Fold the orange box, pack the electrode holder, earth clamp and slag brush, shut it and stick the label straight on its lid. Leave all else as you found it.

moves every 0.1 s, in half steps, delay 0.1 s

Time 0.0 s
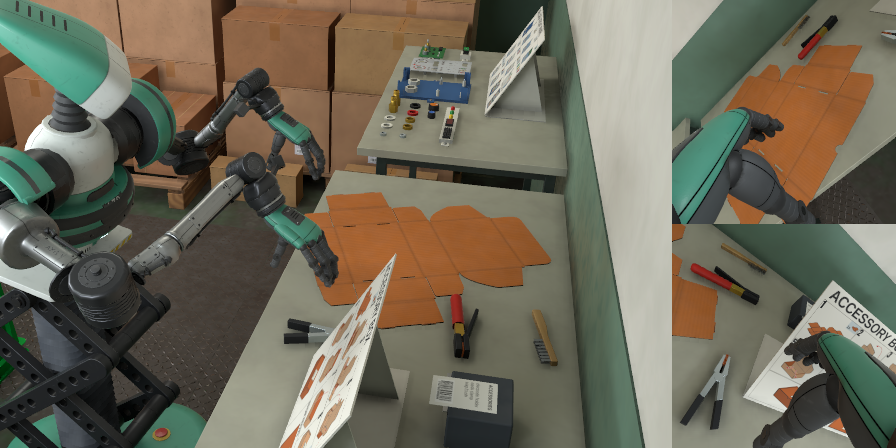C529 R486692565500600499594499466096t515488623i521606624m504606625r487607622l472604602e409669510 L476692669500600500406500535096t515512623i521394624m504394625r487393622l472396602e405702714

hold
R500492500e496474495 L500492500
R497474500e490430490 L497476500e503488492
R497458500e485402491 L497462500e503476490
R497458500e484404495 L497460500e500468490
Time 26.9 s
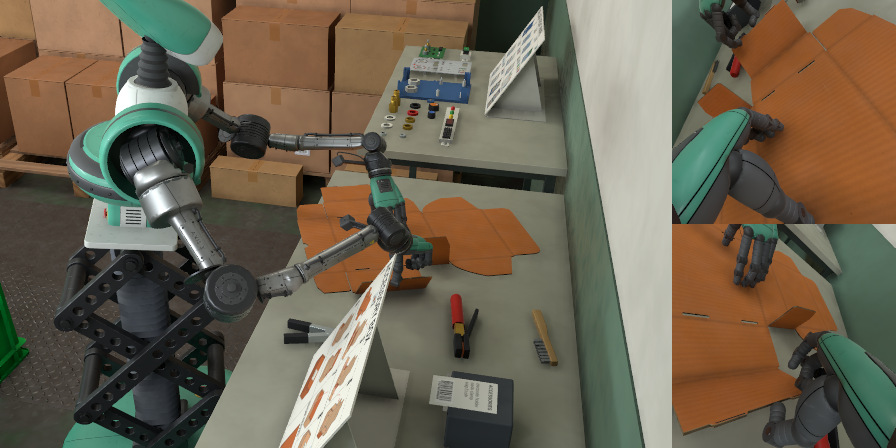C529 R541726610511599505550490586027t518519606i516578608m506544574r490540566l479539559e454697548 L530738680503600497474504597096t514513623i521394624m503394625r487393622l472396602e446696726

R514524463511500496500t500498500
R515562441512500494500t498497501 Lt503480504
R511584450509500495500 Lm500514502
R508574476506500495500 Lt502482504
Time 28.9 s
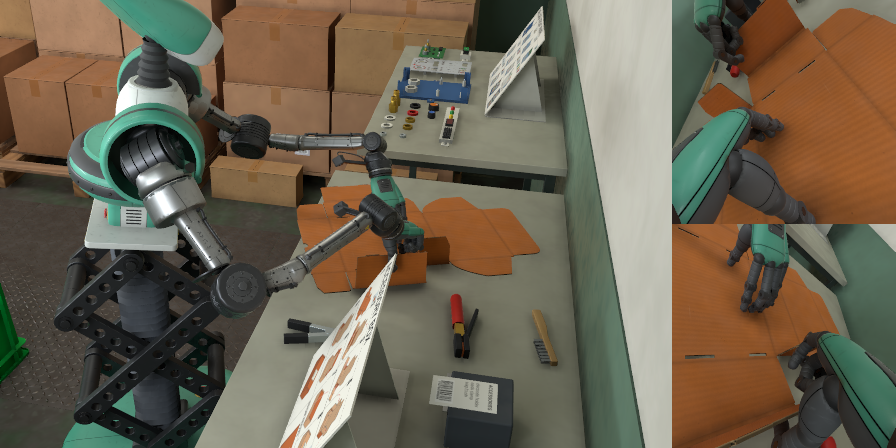C529 R537728629512599504550491586039t505507610i516578608m506544574r490542568l479539560e457700557 L530738680503600497475504597096t515513623i521394624m504395625r487393622l472396602e446696726

R512490481507502500500t515513494
R521466430511502499500t516515493
R515434421512502497500t515514492r500498498 Lm500511502
R497414448510502500500t511510492r500497499
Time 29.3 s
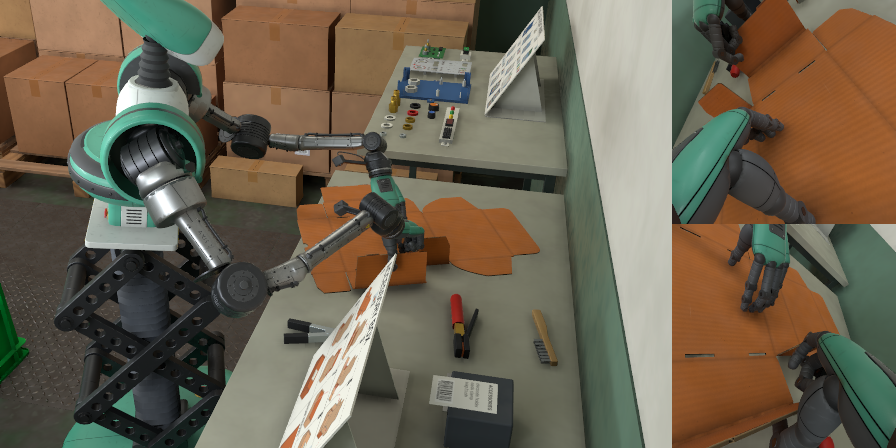C529 R539723621513599507549488587030t515516608i516578608m506544574r490542566l479539560e456697551 L530738680503600497475504597096t515512623i521394624m504394626r487393622l472396602e446696726

R460436499506502505500t506504494
R425480545504502508500t503501496
R401520576501502511500t497495501
R398530583501500511500t494492504r500501501 Lt502481504
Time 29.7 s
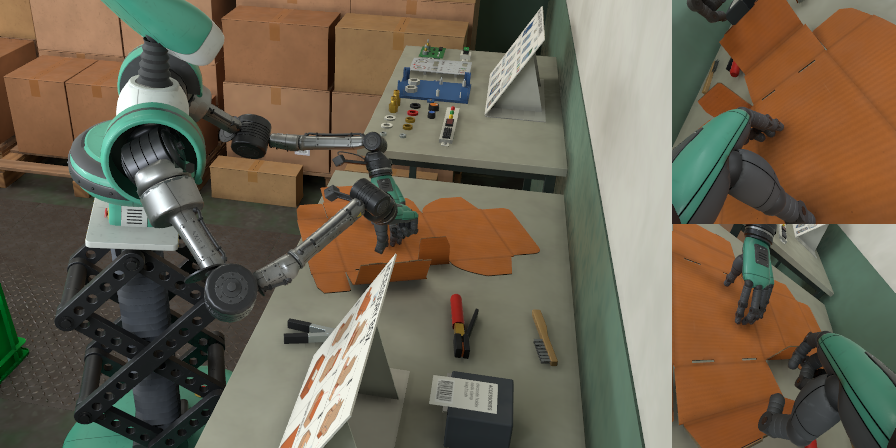C529 R528713624512599511549485586021t523525603i516578608m506544574r490539565l479539560e451698547 L530738680503600497475504597096t515512623i521394624m504394625r487393622l472396602e446696726

R398530583500500510500t493492504
R398530583500498510500t495494502
R398530583501498508500
R398530583503498510500
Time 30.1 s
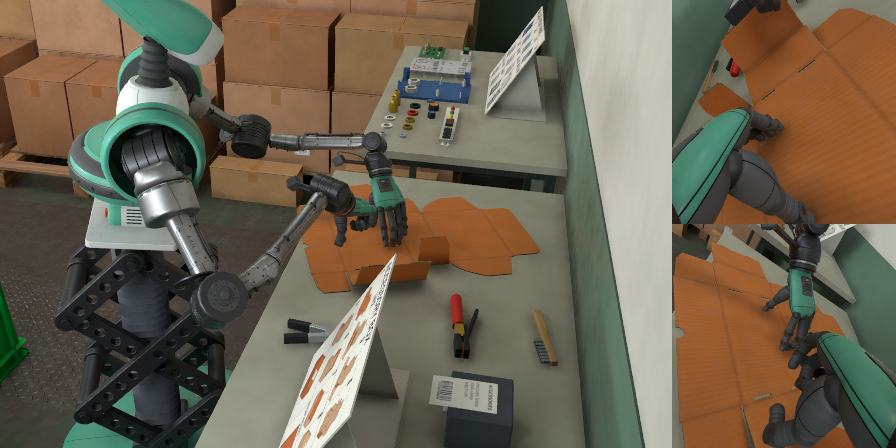C529 R505719641505599511550488586030t516516607i516578608m506544574r490540566l479539560e446704551 L530738680503600497475504597096t515512623i521394624m504394625r487393622l472396602e446696726

R405536578503500510500
R414542572501500508500
R441560553
R472578529
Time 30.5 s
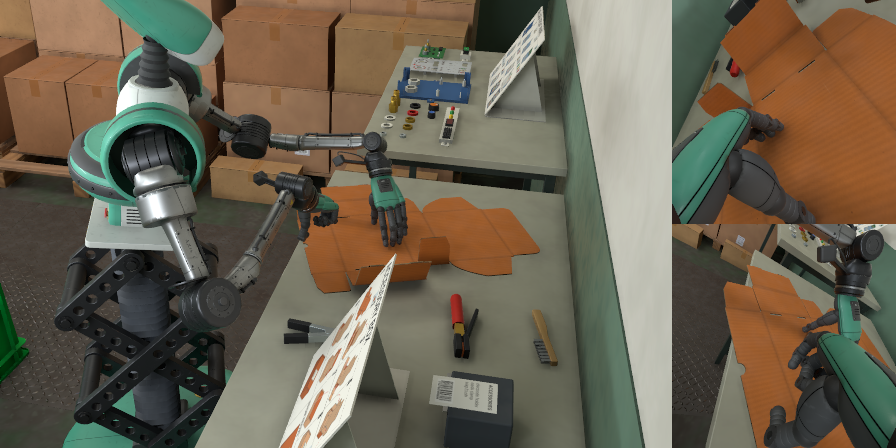C529 R485726656500599512550489586030t516516607i516578608m506544574r490540566l479539560e440711558 L530738680503600497475504597096t515512623i521394624m504394625r487393622l472396602e446696726

R499580512500500503500 Lt502482504
R509568505
R513546503 Lm500511503
R518528503 Lt502482504
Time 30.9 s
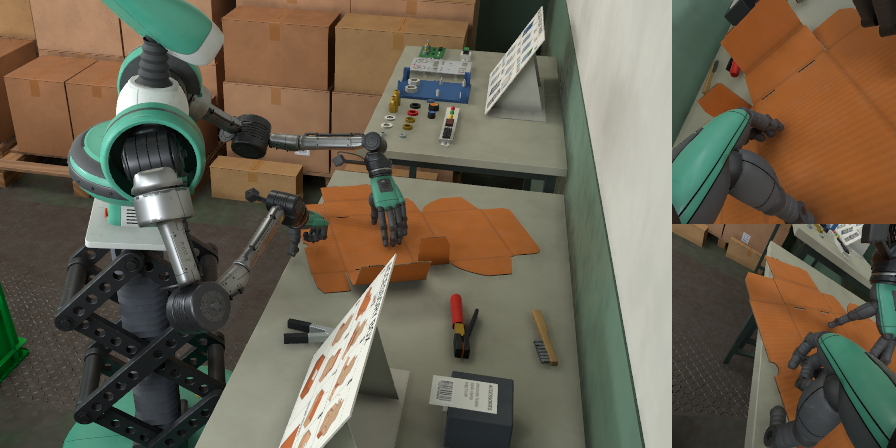C529 R483740659499599512550490586030t516516607i516578608m506544574r490540566l479539560e436712558 L530738680503600497475504597096t515512623i521394624m504394625r487393622l472396602e446696726

R522512504 Lt502483504
R525506504
R528506504
R528506504
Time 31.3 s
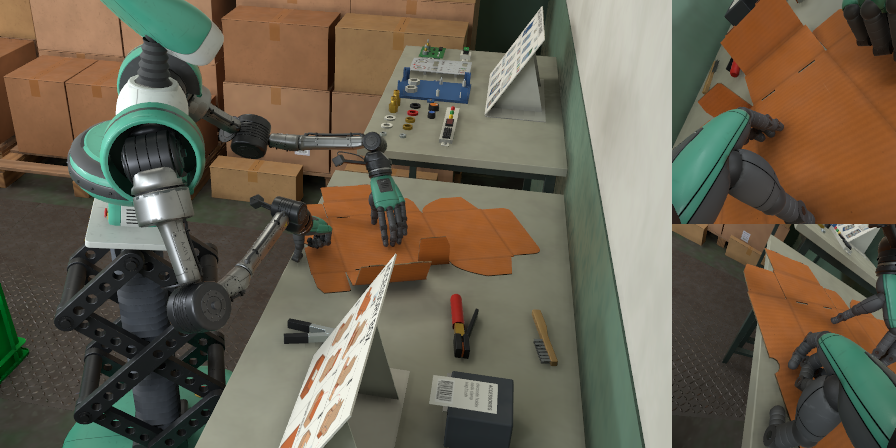C529 R486742659499599512550490586030t516516607i516578608m506544574r490540566l479539560e438712559 L530738680503600497475504597096t515512623i521394624m504394625r487393622l472396602e446696726

R522506501
Lt502484504
hold
Rt498500500 Lm501511502
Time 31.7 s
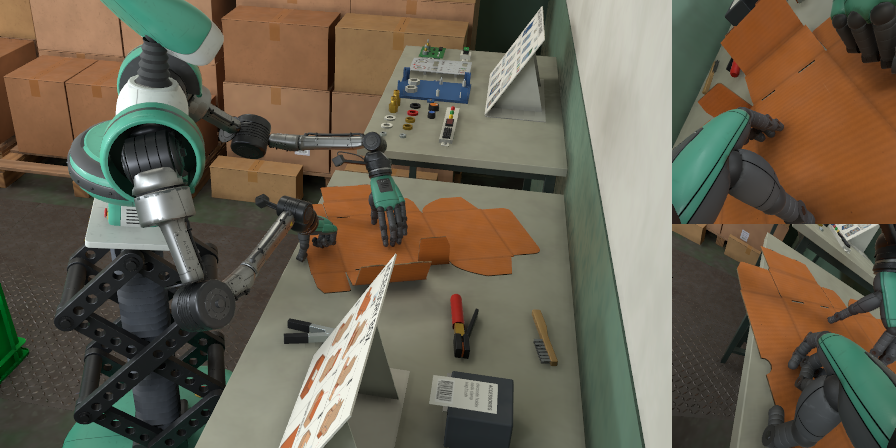C529 R489742660499599512551490586031t517515607i516578608m506544574r490540566l479539560e439712560 L530738680503600497475504597096t515512623i521394624m504394625r487393622l472396602e446696726

hold
R513506503t497500500
R520504503500498500500 Lt503485503
R522500504t496501500
R520492503 Lm501510502
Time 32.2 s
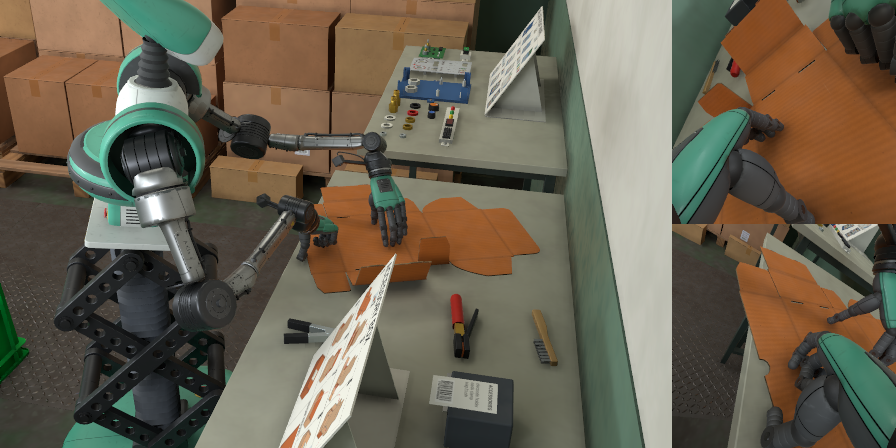C529 R489742660499599512550490586033t519513608i516578608m506544574r490540566l479539560e440712560 L530738680503600497474504597096t515512623i521394624m504394625r487393622l472396602e446696726

R519482502t494504499
R522474501t493505498
R523470503t492506497 Lt503484504
R528466504t491506496
